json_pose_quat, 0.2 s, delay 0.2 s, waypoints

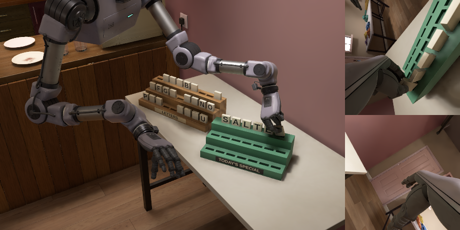R 422 -326 213, 38 -48 -79, 86 -13 49, 96, tips 15 -12 123, 26 105 124, 5 106 125, -16 106 122, -40 102 103. L 645 169 146, 53 17 -83, 10 96 26, 7, tips 15 -36 124, 21 -59 125, 5 -58 125, -12 -43 56, -28 -40 51. Base. Camera 875 -1097 965, -41 75 -52, 89 46 -4
{"right": {"position": [0.422, -0.326, 0.213], "rotation": [0.324, 0.751, 0.575, 0.006], "gripper": 0.096, "thumb": [0.015, -0.012, 0.123], "index": [0.026, 0.105, 0.124], "middle": [0.005, 0.106, 0.125], "ring": [-0.016, 0.106, 0.122], "little": [-0.040, 0.102, 0.103]}, "left": {"position": [0.645, 0.169, 0.146], "rotation": [0.268, 0.082, 0.953, 0.113], "gripper": 0.007, "thumb": [0.015, -0.036, 0.124], "index": [0.021, -0.059, 0.125], "middle": [0.005, -0.058, 0.125], "ring": [-0.012, -0.043, 0.056], "little": [-0.028, -0.040, 0.051]}, "base": [0.000, 0.000, 0.000]}

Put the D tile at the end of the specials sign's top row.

{"right": {"position": [0.422, -0.327, 0.214], "rotation": [0.320, 0.751, 0.578, 0.008]}, "left": {"position": [0.646, 0.172, 0.138], "rotation": [0.233, 0.064, 0.968, 0.066], "gripper": 0.000, "thumb": [0.016, -0.048, 0.121], "index": [0.021, -0.053, 0.123], "middle": [0.005, -0.053, 0.123], "ring": [-0.012, -0.042, 0.057], "little": [-0.027, -0.040, 0.051]}}
